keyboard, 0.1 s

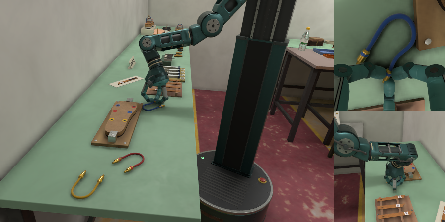R -22 457 951, -2 100 2, -69 -4 72, 10, tips 0 -14 137, 11 6 136, -11 7 136. Base. Camera 458, 3 46 89, 100 -6 0

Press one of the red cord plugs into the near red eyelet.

> a3 w2 q4 x10
